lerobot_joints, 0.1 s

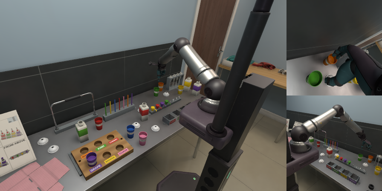R joints 12 65 -13 61 -19 23 48, 717 -266 168, -1 0 -100, 68 -73 -1, 69, tips 15 5 124, 24 89 126, 6 88 125, -10 40 66, -21 39 59. Torso joints 816. Base. Camera -256 782 828, 64 -57 -52, -64 -77 5
{"j1.pos": 12.4, "j2.pos": 65.1, "j3.pos": -12.7, "j4.pos": 61.4, "j5.pos": -18.7, "j6.pos": 23.5, "j7.pos": 47.9, "grip.pos": 72, "thumb_x.pos": 15.5, "thumb_y.pos": 4.8, "thumb_z.pos": 124.4, "index_x.pos": 24.1, "index_y.pos": 88.7, "index_z.pos": 125.8, "middle_x.pos": 6.3, "middle_y.pos": 88.3, "middle_z.pos": 125.3, "ring_x.pos": -9.7, "ring_y.pos": 40.0, "ring_z.pos": 66.0, "little_x.pos": -21.2, "little_y.pos": 39.1, "little_z.pos": 59.2, "t1.pos": 816.3, "forward.pos": 0.0, "left.pos": 0.0, "turn_left.pos": 0.0}

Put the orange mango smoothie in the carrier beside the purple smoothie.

{"j1.pos": 17.8, "j2.pos": 72.8, "j3.pos": -10.5, "j4.pos": 47.5, "j5.pos": -17.5, "j6.pos": 28.7, "j7.pos": 44.5, "grip.pos": 72, "thumb_x.pos": 15.6, "thumb_y.pos": 4.3, "thumb_z.pos": 124.3, "index_x.pos": 24.1, "index_y.pos": 88.4, "index_z.pos": 125.8, "middle_x.pos": 6.2, "middle_y.pos": 88.0, "middle_z.pos": 125.3, "ring_x.pos": -9.8, "ring_y.pos": 40.0, "ring_z.pos": 65.9, "little_x.pos": -21.0, "little_y.pos": 39.4, "little_z.pos": 58.8, "t1.pos": 816.2, "forward.pos": -0.1, "left.pos": 0.1, "turn_left.pos": 0.0}
